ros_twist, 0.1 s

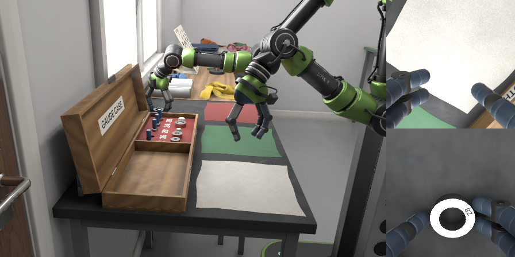R 711 -240 19, 1 0 -100, -91 42 0, 46, tips 0 -32 146, 12 31 147, -12 32 147. L 397 273 132, -1 0 -100, 86 50 0, 44, tips 0 31 146, 12 -30 146, -12 -30 147. Base. Camera 497 1101 464, 5 -93 -36, -100 -6 3

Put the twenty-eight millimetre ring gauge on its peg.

right_twist: {linear: {x: 0.000, y: 0.000, z: 0.000}, angular: {x: 0.00, y: 0.00, z: 0.00}}
right_gripper: {position: 0.037}
right_thumb: {thumb_x: 0.000, thumb_y: 0.016, thumb_z: 0.000}
right_index: {index_x: 0.000, index_y: -0.015, index_z: 0.000}
right_middle: {middle_x: 0.000, middle_y: -0.016, middle_z: 0.000}
left_twist: {linear: {x: 0.000, y: 0.000, z: 0.000}, angular: {x: 0.00, y: 0.00, z: 0.00}}
left_gripper: {position: 0.044}
left_thumb: {thumb_x: 0.000, thumb_y: 0.000, thumb_z: 0.000}
left_index: {index_x: 0.000, index_y: 0.000, index_z: 0.000}
left_middle: {middle_x: 0.000, middle_y: 0.000, middle_z: 0.000}
cmd_vel: {linear: {x: 0.000, y: 0.000}, angular: {z: 0.00}}
